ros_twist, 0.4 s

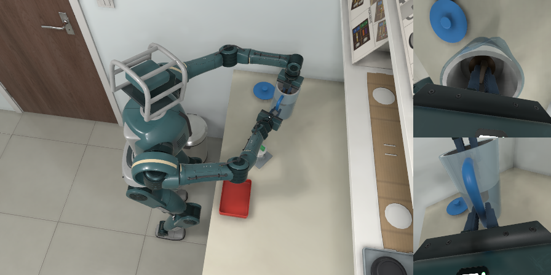R 565 243 116, 48 82 -31, 87 -50 -1, 16. L 608 320 164, 0 1 -100, 88 -48 0, 11. Base. Camera 259 -766 1548, -2 51 -86, 100 3 0

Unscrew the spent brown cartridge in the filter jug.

right_twist: {linear: {x: 0.000, y: 0.000, z: 0.000}, angular: {x: 0.00, y: 0.00, z: 0.00}}
right_gripper: {position: 0.000}
left_twist: {linear: {x: 0.002, y: 0.000, z: 0.003}, angular: {x: 0.00, y: -0.02, z: 1.85}}
left_gripper: {position: 0.000}
cmd_vel: {linear: {x: 0.000, y: 0.000}, angular: {z: 0.000}}
